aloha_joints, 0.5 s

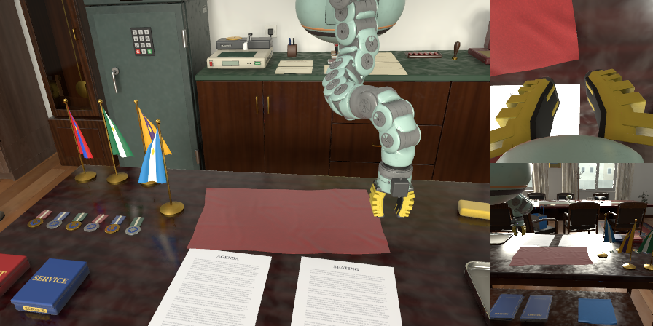R joints -41 6 28 21 55 -34 32, 582 90 114, 0 1 -100, -8 100 1, 27. Torso joints 723. Camera 1371 -83 631, -87 -18 -45, -18 98 -5
[-0.722, 0.096, 0.488, 0.369, 0.963, -0.600, 0.557, 0.31, 0.723]

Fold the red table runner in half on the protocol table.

[-0.717, 0.097, 0.493, 0.372, 0.973, -0.604, 0.564, 0.30, 0.671]
